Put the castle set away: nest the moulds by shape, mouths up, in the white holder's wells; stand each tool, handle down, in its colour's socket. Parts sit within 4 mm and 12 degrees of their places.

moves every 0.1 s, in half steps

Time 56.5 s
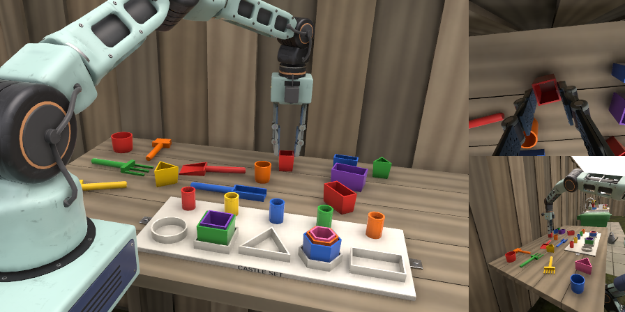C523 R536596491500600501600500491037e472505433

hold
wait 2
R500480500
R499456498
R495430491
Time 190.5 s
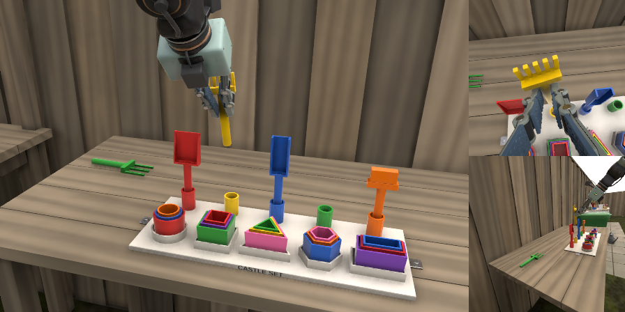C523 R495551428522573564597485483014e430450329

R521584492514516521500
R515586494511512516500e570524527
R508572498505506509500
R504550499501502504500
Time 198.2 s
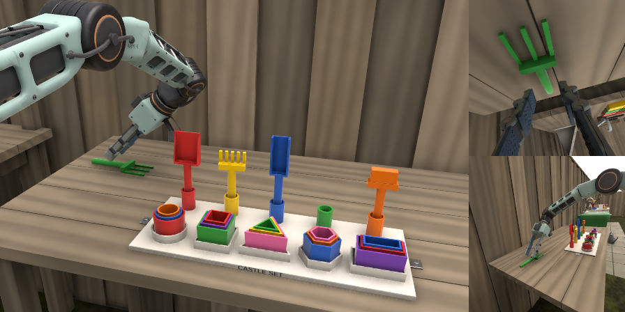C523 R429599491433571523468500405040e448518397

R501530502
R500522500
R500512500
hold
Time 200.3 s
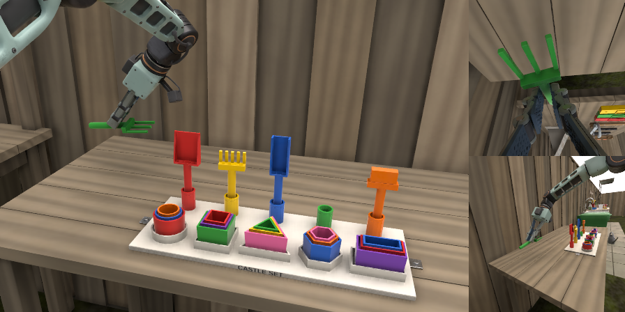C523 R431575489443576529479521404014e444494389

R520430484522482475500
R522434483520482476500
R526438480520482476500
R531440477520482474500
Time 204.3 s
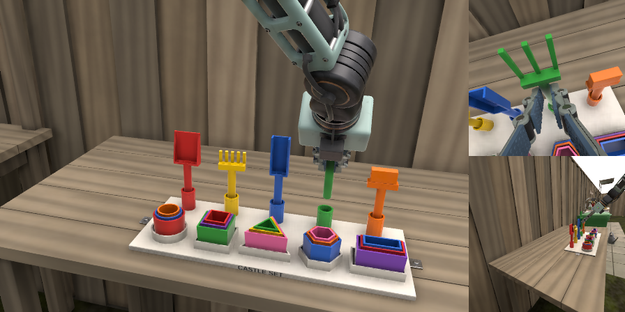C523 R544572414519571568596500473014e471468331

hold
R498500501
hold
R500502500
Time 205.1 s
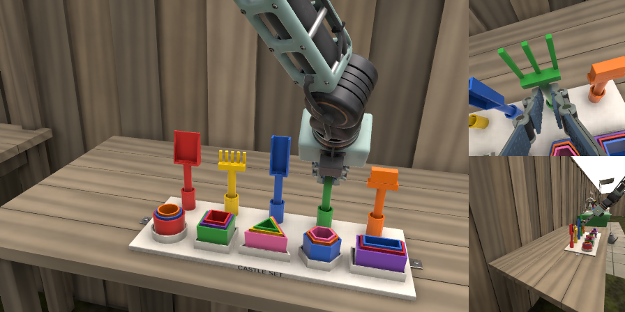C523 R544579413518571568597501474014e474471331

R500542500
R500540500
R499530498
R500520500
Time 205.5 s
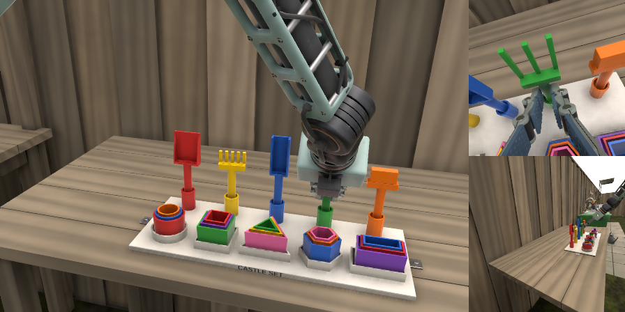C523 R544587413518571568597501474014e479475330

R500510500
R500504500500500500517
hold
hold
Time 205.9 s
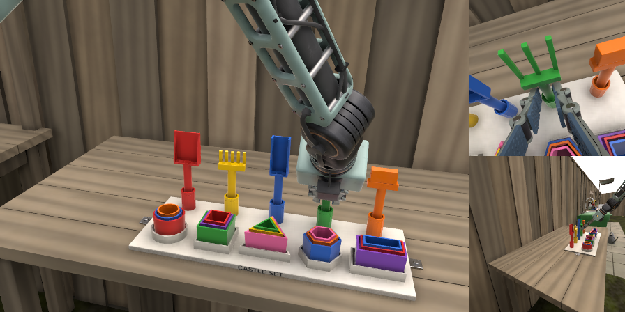C523 R544588413518571568597501474027e480476330

hold
hold
hold
hold
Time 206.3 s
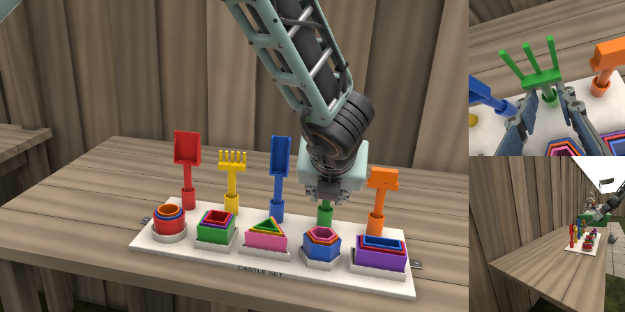C523 R544588413518571568597501474032e480476330

hold
R496486486
R492468471
R490446457
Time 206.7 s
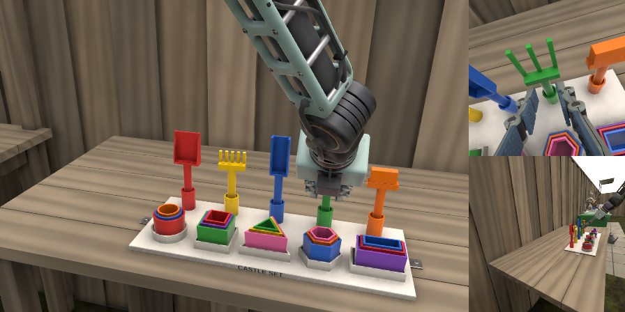C523 R543583409518571568597501474031e477473329

R488430449
R486416448
R485412452500500500540
R487410454501500502540
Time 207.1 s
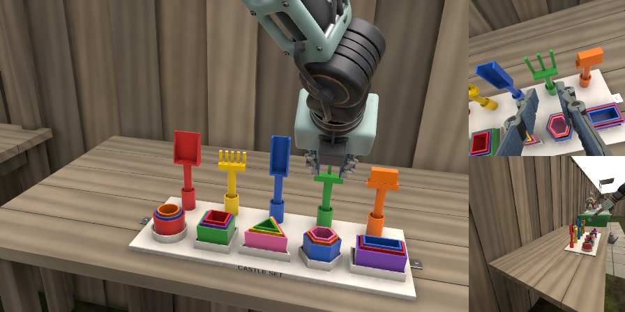C523 R540565398519570568596500474034e465462324

R487408454501500502540
R488414456500500500540
R489424461500498500540
R492440469501498502540
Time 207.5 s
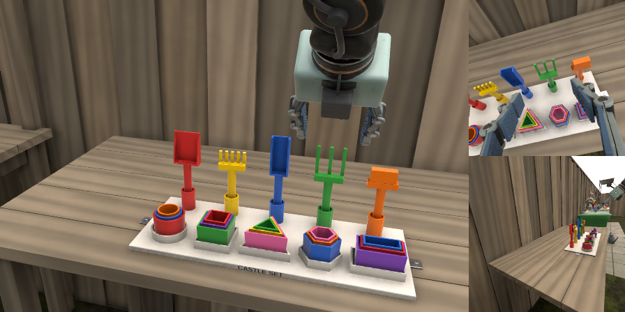C523 R537547389518570569597500474085e451455321

R494460479499500502532
R497480490
hold
hold
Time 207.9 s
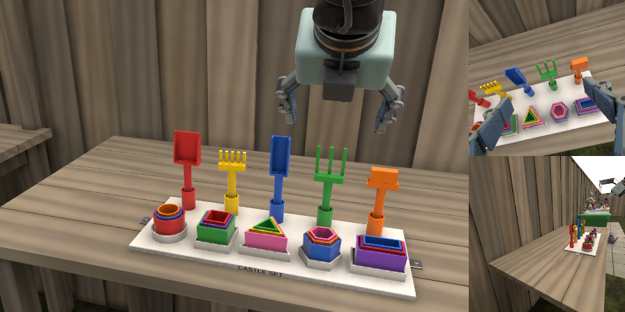C523 R537543387518571568596501474110e448454320

R501500502
hold
hold
hold
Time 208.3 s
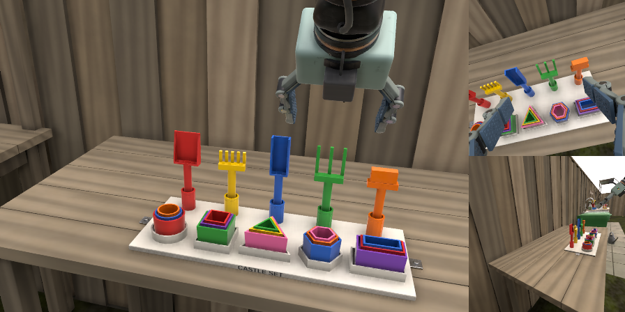C523 R537543387518571568596501474110e448454320

hold
hold
hold
hold
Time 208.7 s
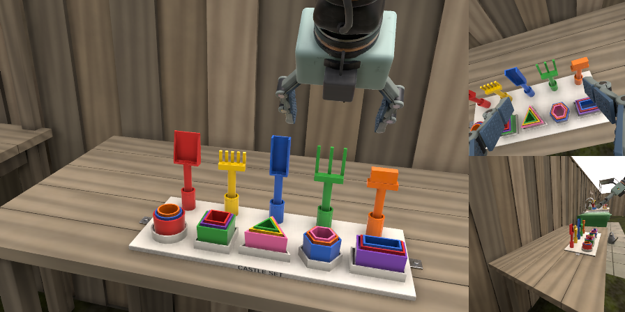C523 R537543387518571568596501474110e448454320

done
